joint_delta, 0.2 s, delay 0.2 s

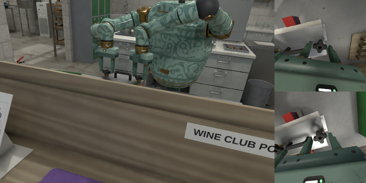R joints 73 36 -66 104 121 -130 -86, 465 -170 165, 0 0 -100, 26 -97 0, 53. L joints 116 6 -119 102 126 -72 102, 402 -3 163, 1 0 -100, 7 100 0, 53. Torso joints 366. Base. Camera 1197 553 527, -74 -52 -42, -60 80 7

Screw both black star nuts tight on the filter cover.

R445480576505518412110500 L568458427499553592867500 T499
